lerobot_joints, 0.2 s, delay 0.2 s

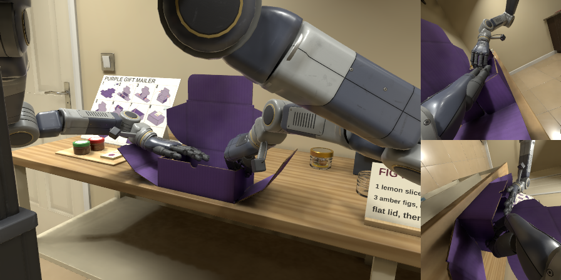R joints 64 60 -105 105 66 -35 -62, 482 -108 52, 60 2 -80, -2 100 1, 0, tips 16 43 122, 24 55 125, 4 55 124, -13 53 122, -28 54 109. L joints 49 46 -80 66 113 -74 -82, 451 86 14, -14 -47 -87, -9 88 -46, 29, tips 56 -104 74, 27 -143 96, 4 -153 102, -17 -145 97, -40 -123 83. Torso joints 634. Base. Camera -258 -387 329, 86 45 -23, 46 -89 2
{"right_j1.pos": 63.7, "right_j2.pos": 60.4, "right_j3.pos": -104.7, "right_j4.pos": 104.9, "right_j5.pos": 66.3, "right_j6.pos": -35.0, "right_j7.pos": -62.1, "right_grip.pos": 0, "right_thumb_x.pos": 16.3, "right_thumb_y.pos": 42.9, "right_thumb_z.pos": 122.4, "right_index_x.pos": 23.7, "right_index_y.pos": 55.1, "right_index_z.pos": 124.8, "right_middle_x.pos": 4.2, "right_middle_y.pos": 54.9, "right_middle_z.pos": 124.3, "right_ring_x.pos": -12.6, "right_ring_y.pos": 53.3, "right_ring_z.pos": 121.6, "right_little_x.pos": -28.0, "right_little_y.pos": 54.1, "right_little_z.pos": 109.3, "left_j1.pos": 49.1, "left_j2.pos": 46.1, "left_j3.pos": -79.9, "left_j4.pos": 66.3, "left_j5.pos": 112.8, "left_j6.pos": -74.2, "left_j7.pos": -82.3, "left_grip.pos": 30, "left_thumb_x.pos": 56.1, "left_thumb_y.pos": -104.0, "left_thumb_z.pos": 74.0, "left_index_x.pos": 26.5, "left_index_y.pos": -143.3, "left_index_z.pos": 96.4, "left_middle_x.pos": 4.0, "left_middle_y.pos": -153.2, "left_middle_z.pos": 102.1, "left_ring_x.pos": -17.4, "left_ring_y.pos": -145.1, "left_ring_z.pos": 97.3, "left_little_x.pos": -39.7, "left_little_y.pos": -123.1, "left_little_z.pos": 83.2, "t1.pos": 634.4, "forward.pos": 0.0, "left.pos": 0.0, "turn_left.pos": 0.0}

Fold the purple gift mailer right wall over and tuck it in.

{"right_j1.pos": 63.0, "right_j2.pos": 60.8, "right_j3.pos": -104.2, "right_j4.pos": 104.2, "right_j5.pos": 67.1, "right_j6.pos": -35.7, "right_j7.pos": -62.0, "right_grip.pos": 0, "right_thumb_x.pos": 16.1, "right_thumb_y.pos": 40.9, "right_thumb_z.pos": 122.6, "right_index_x.pos": 21.6, "right_index_y.pos": 56.3, "right_index_z.pos": 124.8, "right_middle_x.pos": 4.2, "right_middle_y.pos": 56.5, "right_middle_z.pos": 124.3, "right_ring_x.pos": -12.6, "right_ring_y.pos": 54.8, "right_ring_z.pos": 121.6, "right_little_x.pos": -28.0, "right_little_y.pos": 55.1, "right_little_z.pos": 109.3, "left_j1.pos": 48.8, "left_j2.pos": 45.4, "left_j3.pos": -81.1, "left_j4.pos": 64.4, "left_j5.pos": 113.5, "left_j6.pos": -73.3, "left_j7.pos": -85.7, "left_grip.pos": 31, "left_thumb_x.pos": 58.3, "left_thumb_y.pos": -102.6, "left_thumb_z.pos": 75.0, "left_index_x.pos": 26.4, "left_index_y.pos": -142.9, "left_index_z.pos": 97.0, "left_middle_x.pos": 4.3, "left_middle_y.pos": -153.0, "left_middle_z.pos": 102.6, "left_ring_x.pos": -17.2, "left_ring_y.pos": -144.3, "left_ring_z.pos": 97.8, "left_little_x.pos": -40.7, "left_little_y.pos": -124.0, "left_little_z.pos": 81.8, "t1.pos": 633.8, "forward.pos": -0.1, "left.pos": 0.0, "turn_left.pos": 0.0}
